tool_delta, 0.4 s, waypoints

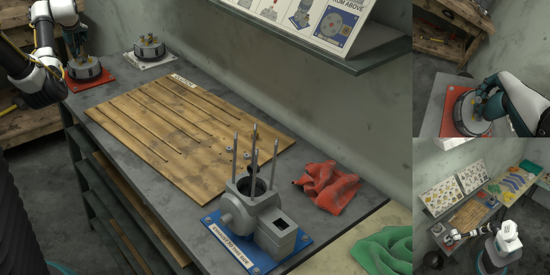R -458 660 1335, 0 100 0, -16 0 99, 16, tips 15 31 124, 24 63 125, 7 62 125, -10 40 66, -22 39 60. Base. Camera 759, 0 61 79, 100 0 0

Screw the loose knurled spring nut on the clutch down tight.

R500500501500500558496t500502500i500496500m500495500r500500500l501500500 B500500500
